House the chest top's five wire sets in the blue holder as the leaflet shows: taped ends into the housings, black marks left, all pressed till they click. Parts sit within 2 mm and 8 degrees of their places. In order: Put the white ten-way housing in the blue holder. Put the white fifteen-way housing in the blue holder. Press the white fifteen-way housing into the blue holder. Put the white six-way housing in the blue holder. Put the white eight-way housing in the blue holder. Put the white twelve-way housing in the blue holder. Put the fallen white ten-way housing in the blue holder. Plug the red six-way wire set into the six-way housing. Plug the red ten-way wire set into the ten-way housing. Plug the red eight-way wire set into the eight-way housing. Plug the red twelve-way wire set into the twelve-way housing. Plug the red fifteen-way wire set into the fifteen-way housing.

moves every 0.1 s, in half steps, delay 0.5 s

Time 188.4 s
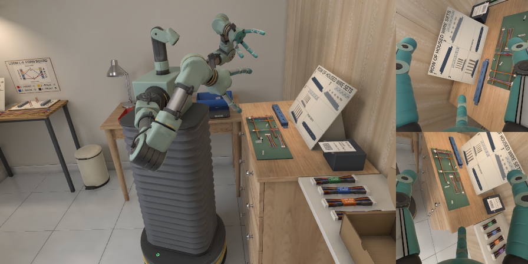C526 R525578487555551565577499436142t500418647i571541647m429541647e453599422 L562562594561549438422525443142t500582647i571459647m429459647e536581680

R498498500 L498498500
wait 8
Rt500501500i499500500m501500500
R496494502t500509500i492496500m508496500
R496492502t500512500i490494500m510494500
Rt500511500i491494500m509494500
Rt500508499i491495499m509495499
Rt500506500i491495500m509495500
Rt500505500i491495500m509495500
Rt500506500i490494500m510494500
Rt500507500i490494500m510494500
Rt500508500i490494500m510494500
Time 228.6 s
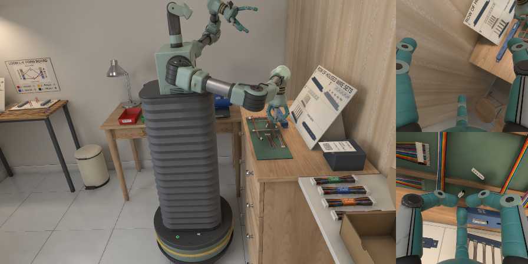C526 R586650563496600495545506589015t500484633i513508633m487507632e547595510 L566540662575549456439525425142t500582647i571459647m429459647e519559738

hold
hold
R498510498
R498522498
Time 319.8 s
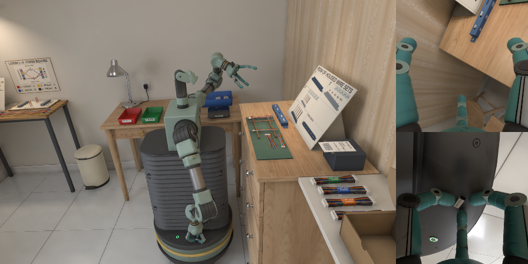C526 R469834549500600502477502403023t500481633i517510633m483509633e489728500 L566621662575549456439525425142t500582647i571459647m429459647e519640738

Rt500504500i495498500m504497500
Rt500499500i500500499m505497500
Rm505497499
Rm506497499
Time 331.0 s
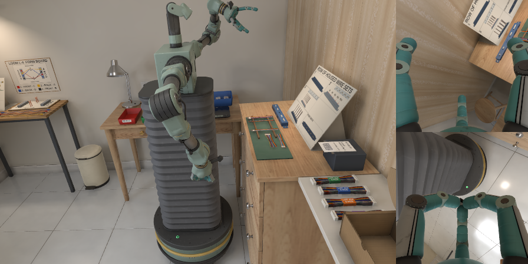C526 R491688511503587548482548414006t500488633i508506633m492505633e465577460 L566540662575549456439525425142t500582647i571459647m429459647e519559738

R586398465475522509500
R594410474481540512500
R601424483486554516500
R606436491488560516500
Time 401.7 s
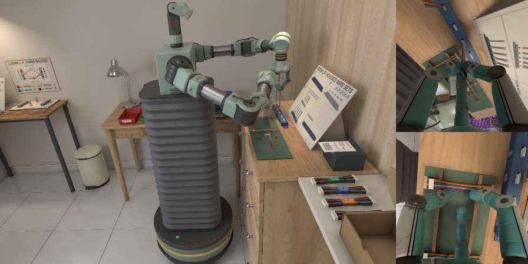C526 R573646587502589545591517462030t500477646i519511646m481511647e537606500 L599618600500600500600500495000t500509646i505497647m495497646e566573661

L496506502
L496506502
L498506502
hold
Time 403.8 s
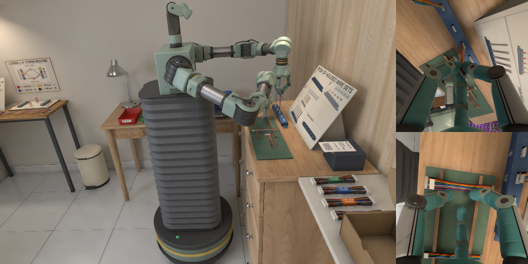C526 R572646587502589545591517462030t500477646i519511646m481511647e537606500 L599624599500600502600500497000t500508645i505497646m495497645e566576659

L496494502m528517475
L496488502
L496486502
hold
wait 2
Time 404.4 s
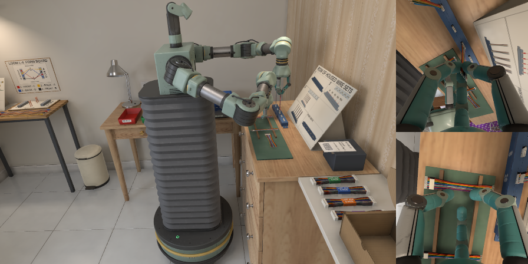C526 R573646587502589545591517462030t500477646i519511646m481511647e537606500 L600624600500600502600500497000t500508645i505497646m495497645e566576659

R493494477491524509500t500504500i496498500m504498500 Lt500487493i483510488m516509489
R490492453480548521500 Lt500499500i499500500m501500500
R487488429471570530500t500504500i496498500m504498500 Lt500501500i501499500m499499500
R486488421468580532500i497498499m503498499 L496490500t500502499i502499499m498499499
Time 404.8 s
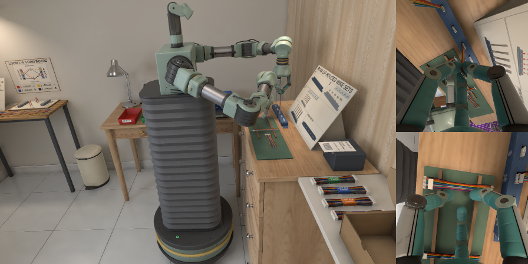C526 R573646587502589545591517462030t500477646i519511646m481511647e537606500 L600623600499600503600501497000t500509645i505497646m495497645e566575659

R488488417466586531500t500502500m503498499 L496492502t500503499i502499499m497499499
R488488417465588527500 L498492502t500508499i508496499m493496499
R489488415464590521500i498499499m502499499 L498474502t500512500i511495500m490495501
R487488415464590517500i501500501m499501501e496474484 L496452502t500508501
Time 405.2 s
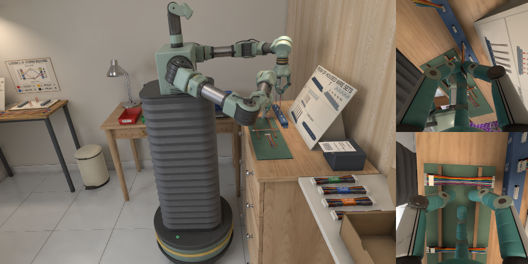C526 R572646582503592540584520449023t500480646i517510646m483510647e537605499 L600623600499600502600501497001t500510647i506496647m494496646e566575659

R488488421467586512500 L487436506494500501500t500503501i506497501
R487490429469578508500m498501501 L473432511486500500500
R490492453478554505500 L444448523466500502500
R493494477 L416466535448500502500
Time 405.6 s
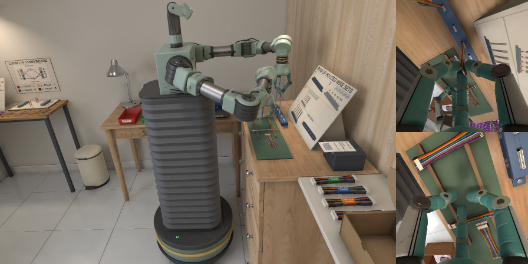C526 R571645568501598522548518414018t500482646i514509646m486508646e537599496 L600621600499600502600501497011t500516646i510493646m489493645e566574659

R497496494 L393480548432502504500
L382484553424502503500e457656640
L378486554422500504500
L379488551424500503500
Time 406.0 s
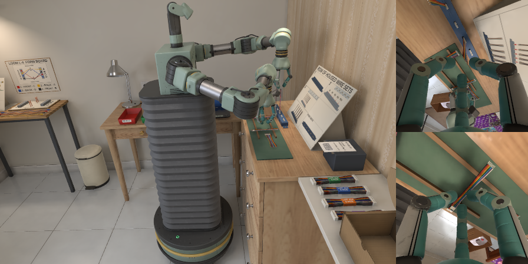C526 R569643555501600504504504400019t500483646i515509647m485509647e535595493 L598612600499600499600501497026t500522647i518490647m482490647e566569660

L393490544432500504500
L410492535444500503500
L440494522462500503500
hold
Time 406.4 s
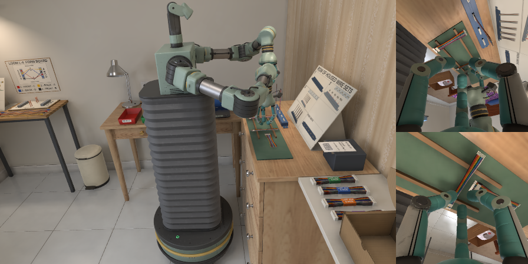C526 R569643553500600500496500400019t500483646i515509647m485509647e535593492 L582609605498593464600501495026t500521647i518490647m482490647e563584681

hold
hold
hold
hold
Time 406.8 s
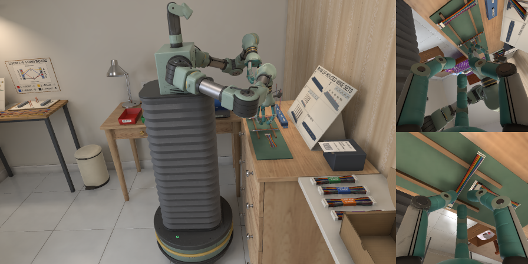C526 R569643553500600500496500400019t500483646i515509647m485509647e535593492 L565607611497575434600500495026t500521647i518490647m482490647e551609696

hold
hold
L496498499
hold
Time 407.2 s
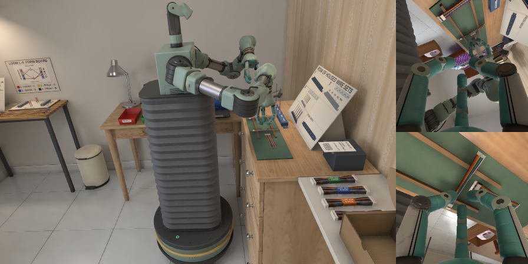C526 R569643553500600500496500400019t500483646i515509647m485509647e535593492 L563607611497571429600500496026t500521647i518490647m482490647e547614699

hold
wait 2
R496510500
R496524500500502498500
R496532499
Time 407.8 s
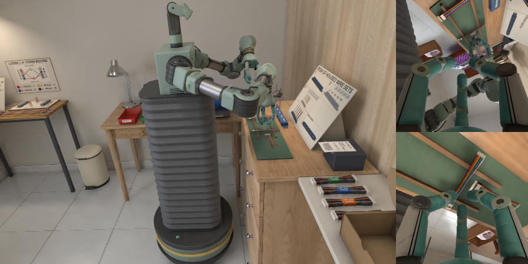C526 R569643553500600500496500400019t500483646i515509647m485509647e535593492 L563607611497571429600500495026t500521647i518490647m482490647e547614699

R498532498
R498526498
R498522500
R496520500
R496516500
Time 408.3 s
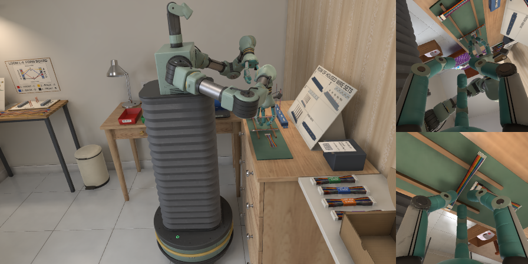C526 R569645553500600500495500400019t500483646i515509647m485509647e535594492 L563607611497571429600500495026t500521647i518490647m482490647e547614699

R498510500
hold
hold
hold
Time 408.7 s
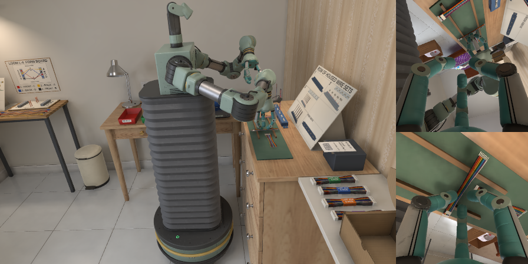C526 R569650553501600500495500400019t500483646i515509647m485509647e534597492 L563607611497571429600500495026t500521647i518490647m482490647e547614699

Rt500504500i496498500m504498500
Rm505497500
Rt500505500i495498500
Rt500505500i495497500m505497500
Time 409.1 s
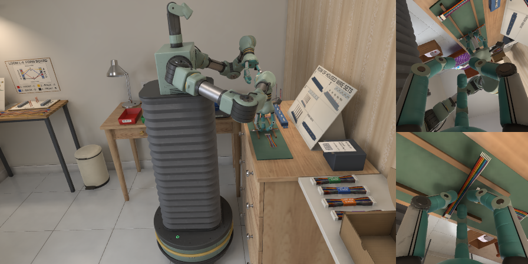C526 R569652553501600500495500400019t500483646i515509647m485509647e534598492 L563607611497571429600500495026t500521647i518490647m482490647e547614699

Rt500504500i495497500m505497500
Rt500505500i495497500m505497500
Rt500505500i494497499m506496499
R498500500t500505500i495497499
Rt500501499i496497497m504497497
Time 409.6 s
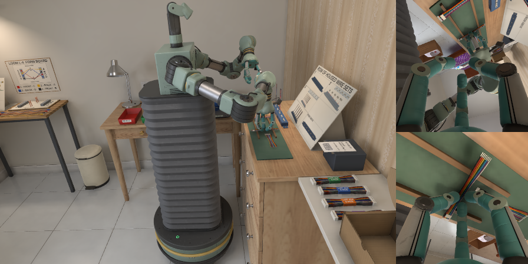C526 R569652553501600500495500400010t500487646i511507647m489506647e534599492 L563607611497571429600500495026t500521647i518490647m482490647e547614699

Rt500502498i496496497m505496496
R498500500
R498492500
R498482500
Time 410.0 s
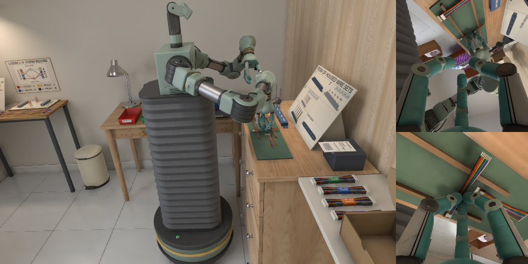C526 R569652553501600500495500400003t500492647i508506648m492505648e534598492 L563607611497571429600500495026t500521647i518490647m482490647e547614699

R498466502
R497454504502498500500
R495450509510482499500
R494454515518462496500 L496498500500498504500
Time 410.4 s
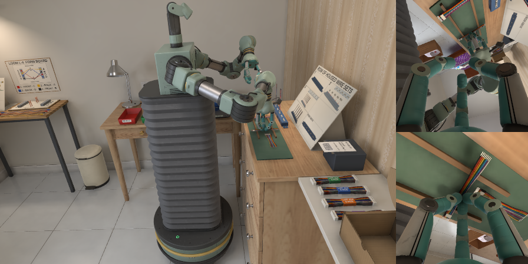C526 R569652553501600500495500400002t500491647i507505647m493505647e534598492 L563607611497571429600500495026t500521647i518490647m482490647e547614699

R495460523529444490500 L501496494503480522500
R494466529534432486500e470512473 L506496485503460544500
R492468531538426481500e467520474 L511494478506444562500
R492470531537424475500 L513494474507436572500
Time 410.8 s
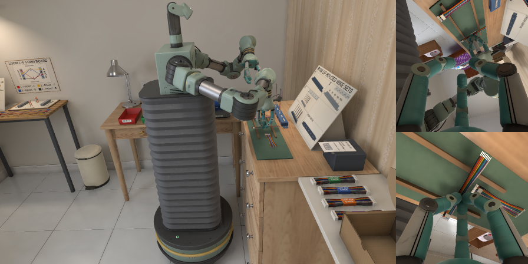C526 R569647553501600500495500400002t500491647i507505647m493505647e534596492 L563607611497571429600500495026t500521647i518490647m482490647e547614699

R492472531537424471500 L513494474507434574500
R492472533536426467500 L511494474507432574500
R492472533536428463500 L511496476509432573500e511514446
R492472535537430459500 L509498479509432573500
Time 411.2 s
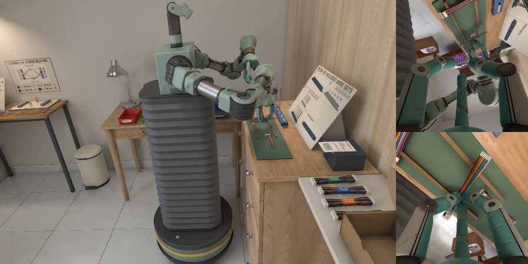C526 R568641557503599515525514404002t500491647i507505647m493505647e532595489 L564606610496571430599513507026t500521647i518490647m482490647e547614697

R490472535535432455500 L509498479509434573500
R492472533534434451500 L509502475511436571500
R492472533534436447500 L506512465510444561500
R492474531531442446500 L502524455508458547500
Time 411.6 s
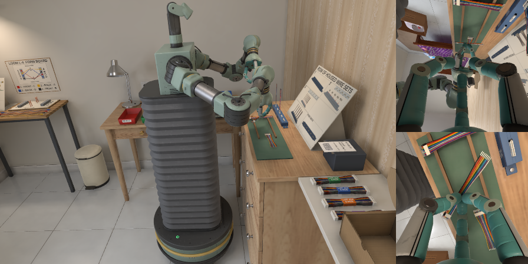C526 R567637563507593537563525427002t500491647i507504647m493505647e526597484 L566606606492571430577549541026t500521647i518490647m482490647e550616690

R493480525523458459500 L498534450505474528500e496522464
L494538452e493522473
L494530468500494504500e494514487
R499496504502498498500 Le495510491
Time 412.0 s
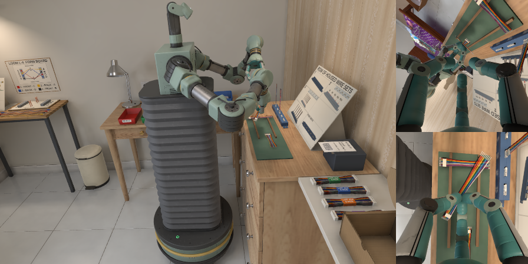C526 R566633568510582557590517460002t500491647i507504647m493504647e520601481 L568606602489571430534569564026t500521647i518490647m482490647e551618682

R499498504 L498504496
hold
hold
hold
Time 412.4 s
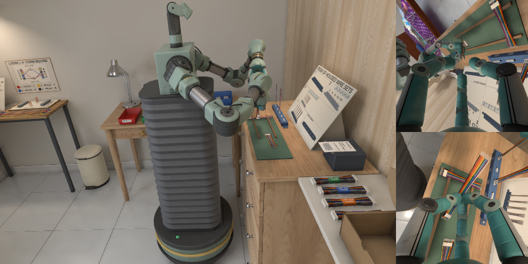C526 R566630572512571569598500482002t500491647i507504647m493504647e515604479 L568612594488571431512570570026t500521647i518490647m482490647e551622675

L495510491
L493522479
L492530471
L492530469
L492528471
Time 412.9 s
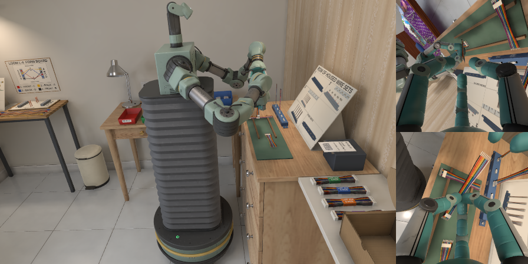C526 R566630572512571569599500483002t500491647i507504647m493504647e515604479 L568613593488571430512571570026t500521647i518490647m482490647e550623674

L491528473
L494520481
hold
hold
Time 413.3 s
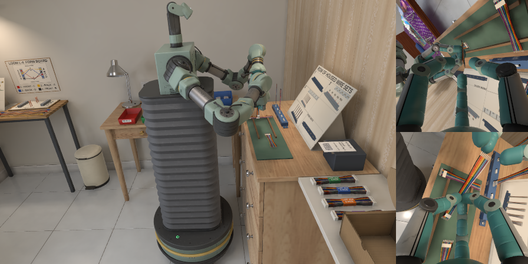C526 R566630572512571569599500483002t500491647i507504647m493504647e515604479 L567616590488571431512571570026t500521647i518490647m482490647e549625672

hold
hold
hold
hold
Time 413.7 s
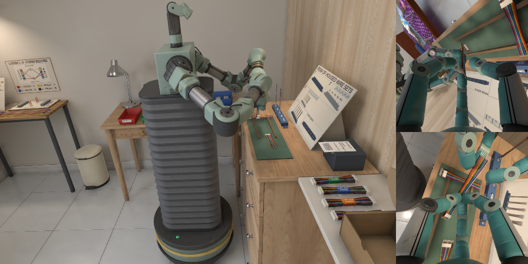C526 R566630572512571569598500483002t500491647i507504647m493504647e515604479 L567621585488571431512571570026t500521647i518490647m482490647e548628669

L499496504
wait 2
Lt500495500i495503500m504502500
hold
Lt500495500i495503500m504502500
Lt500495500i495503500m505503500
Lt500495500i495503500
Lt500495500i495503500m505503500
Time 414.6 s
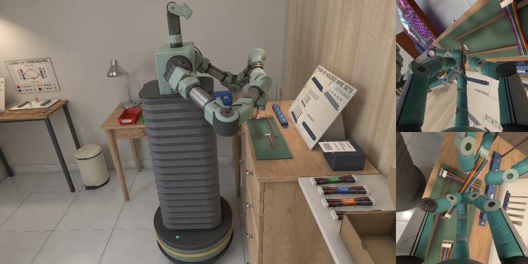C526 R566630572512571569599500483002t500491647i507504647m493504647e515604479 L567621585488571430512571570026t500521647i518490647m482490647e547628669

Lt500495500i495503500m505503500
Lt500495500i495503500m505503500
Lt500499500i498501499m502501499
L496498502t500495497i492504495m507505495
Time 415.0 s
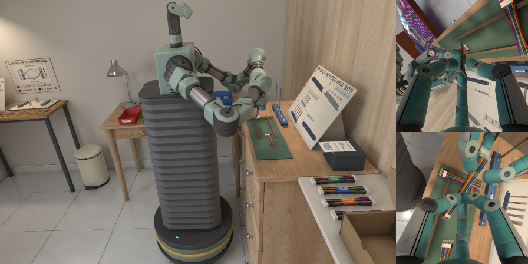C526 R566630572512571569599500483002t500491647i507504647m493504647e515604479 L567621585488571431512571570015t500515647i513493647m486492647e547628669

Lt500489493i486508490m514508490
Lt500485491i483510487m518511487
hold
Lt500486492i485510489m517511488
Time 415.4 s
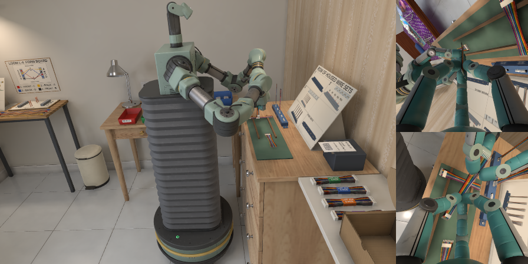C526 R566630572512571569599500483002t500491647i507504647m493504647e515604479 L567621585488571430512571570004t500510647i508496648m491495648e547628669

Lt500488494i488509492m514510491
Lt500489494i490508493m512509492
hold
hold
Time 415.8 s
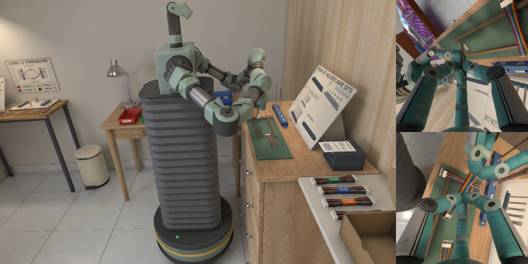C526 R566630572512571570599500483002t500490647i507504647m493505647e515604479 L567621585488571431512571570000t500509646i505496646m493495646e547628669

Rt500502499i498499498m502498498
Rt500496499i504502499m496502499
Rt500489500i510506500m489505500
Rt500487500i512507500m487507500
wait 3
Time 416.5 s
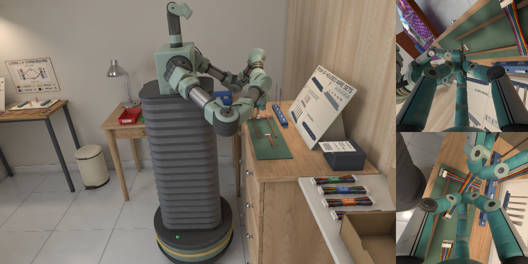C526 R566630572512571570599500483002t500490647i507504647m493505647e515604479 L567621585488571431512571570000t500509646i505497646m493495646e547628669

Lm511510492
R495488495
R491470479
R490454465
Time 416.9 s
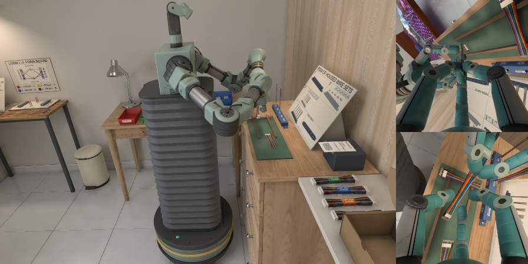C526 R566630572512571569598500483027t500478647i518511646m481511646e515604479 L567621585488571430512571570000t500509646i505497646m493496646e547628669

R487446457 Li491509494
R487454463 L505496509505508491500
R491470477 L519492524515526474500
L533490538523544457500
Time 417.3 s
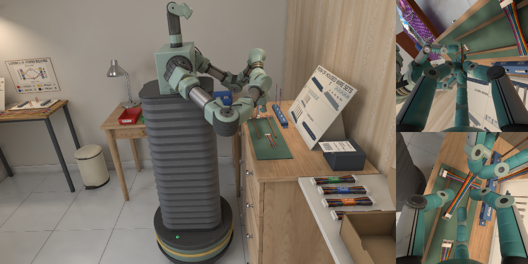C526 R566629572512571569599500483030t500477646i519511647m480512646e515604479 L567621585488571431512571570000t500509646i505497646m493496646e547628669

L542488549530558448500
L543488553534566447500
L545486553536568451500
R500504514496502502500 L543486553536570453500t500486492i489510491m513511490
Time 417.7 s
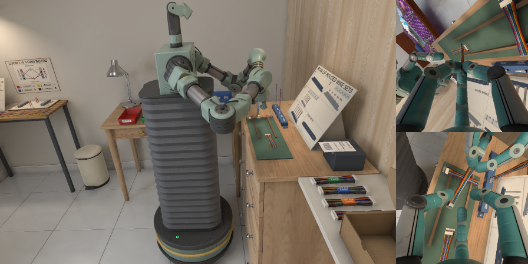C526 R564622565512571569598500483030t500477646i519511647m480512646e512599475 L567621585488572431514570570000t500509646i505497646m493496646e548628669

R502516534491504509500 L543486551535572459500t500485491i487511490m515512489
R508532564484510516500 L543488551536576463500t500483490i486512489m517513487
R514548593477514523500 L545488553538578467500
R520560614471520528500 L547488553539580471500e519392492
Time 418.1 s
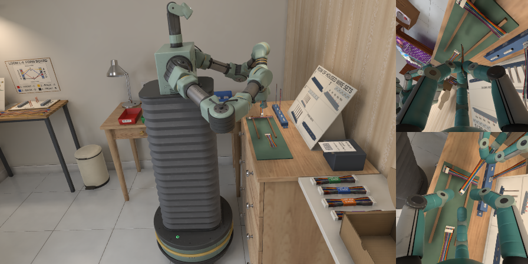C526 R564621565512571569599500483030t500477646i519511647m480512646e511598474 L574620593490585447552549570000t500509646i505497646m493496646e555614675

R522568626468522530500 L545488553539580475500e514396486
R524570624467522526500 L546490547538576481500e511410478
R524570612472520522500 L551492540532566486500
R525568590479514513500 L558496529525548491500
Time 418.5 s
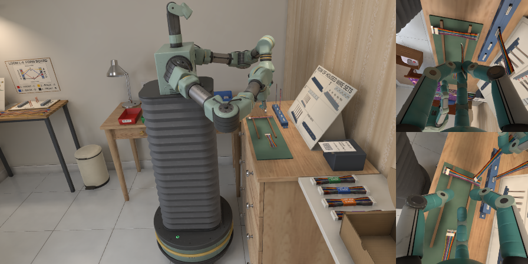C526 R565624570510575566598504480030t500477646i519511647m480512646e515599477 L581619601494595469584522549000t500509646i505497646m493496646e561595679

R526562565489508507500 L563500516516528496500
R521548542 L553502505t500486492i490510492m513512490
Re508522529 L534502500t500488493i493509494m510510492
hold
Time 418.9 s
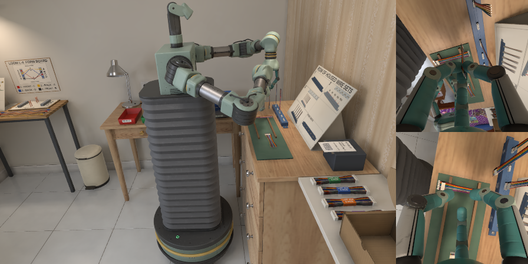C526 R569636588504586551593515468030t500477647i519511647m480512646e534602494 L589618610498600491599503512000t500509646i505497646m493496646e564578678

R498500502 L502500500500500498500t500486492
hold
hold
L500500500501490496500
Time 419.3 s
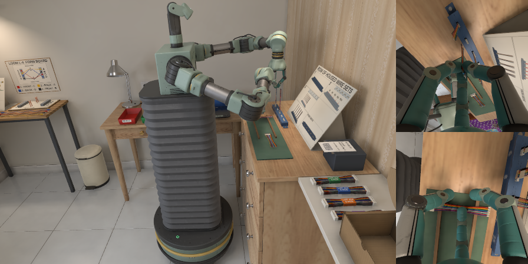C526 R573646599502589545591517462030t500477647i519511647m480512646e543605509 L598618613499600500600501495000t500509646i505497646m493496646e565570674

L502502498503482496500
L502506498503482496500
L500508498502488498500
L498510500i493508495m510510493
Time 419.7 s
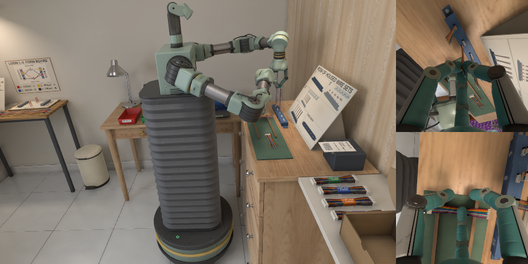C526 R573646599502589545591517462030t500477647i519511647m480512646e543607510 L599619612500600501600500495000t500510646i505497646m493497646e565570673

L496508500
L496506502
L496506502
hold
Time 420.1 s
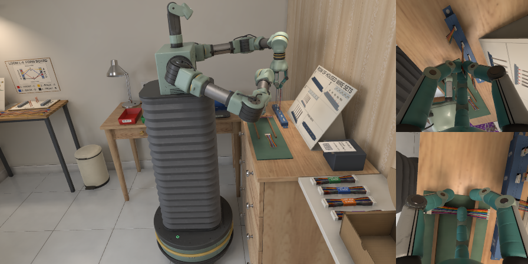C526 R573646599502589545591517462030t500477647i519511647m480512646e543607510 L600619612502600502600498503000t500510646i505497646m493497646e565570672

L498504500
L498504500
L498504500
Lt499485491i494509495
